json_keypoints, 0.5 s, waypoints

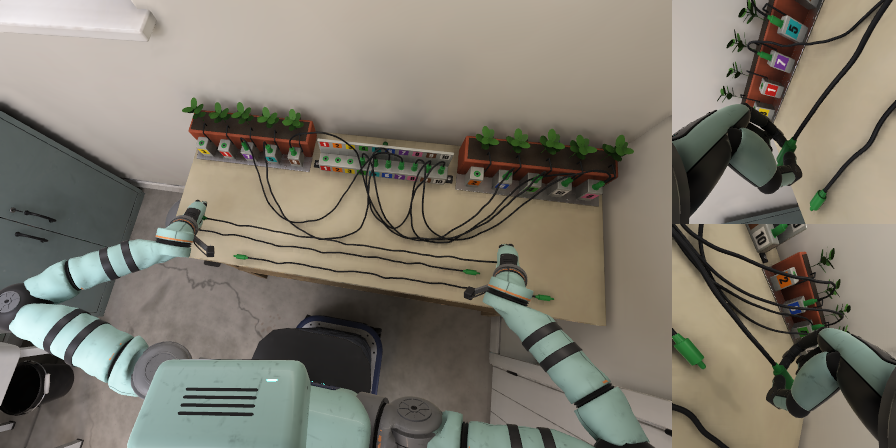R 443 -444 76, 3 -37 -93, 100 0 4, 3, tips 15 28 90, 17 48 92, 6 38 52. L 441 377 76, 4 37 -93, -100 2 -4, 3, tips 15 -27 91, 15 -49 92, 5 -37 53. Base. Camera 249 -139 940, 25 15 -96, 18 -98 -10
{"right": {"points": [438.8, -399.5, 187.7, 431.5, -444.3, 76.0, 454.3, -444.3, 76.8], "thumb": [14.7, 27.9, 89.9], "index": [17.0, 48.4, 91.7], "middle": [5.7, 38.2, 52.4]}, "left": {"points": [436.4, 332.0, 187.5, 429.8, 376.9, 75.9, 453.1, 376.4, 76.7], "thumb": [14.8, -27.0, 90.8], "index": [15.2, -48.6, 92.2], "middle": [5.1, -37.2, 53.1]}, "base": [0.0, 0.0, 0.000]}

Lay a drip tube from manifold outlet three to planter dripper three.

{"right": {"points": [437.7, -399.6, 187.7, 432.0, -444.4, 76.1, 452.0, -444.4, 76.9], "thumb": [17.0, 40.0, 83.9], "index": [17.6, 36.2, 84.0], "middle": [5.7, 38.2, 52.3]}, "left": {"points": [435.3, 332.0, 187.6, 430.7, 376.9, 76.0, 450.7, 376.5, 76.8], "thumb": [16.0, -41.1, 83.4], "index": [18.1, -34.9, 83.8], "middle": [5.1, -37.2, 53.0]}, "base": [43.3, 0.0, 0.000]}
